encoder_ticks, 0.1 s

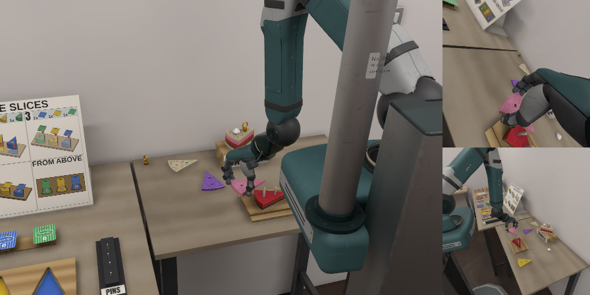R joints -32 47 140 -44 1, 378 219 96, 0 1 -100, 85 53 1, 54, tips 15 11 124, 22 78 125, 3 83 125. Torso joints 770. Base. Camera -562 445 785, 84 -16 -51, -17 -98 2
1682,2577,3638,1551,2055,54,15,11,124,22,78,125,3,83,125,770,0,0,2048

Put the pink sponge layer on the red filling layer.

1759,2591,3653,1522,2053,39,15,19,124,21,74,125,4,78,124,770,0,0,2048
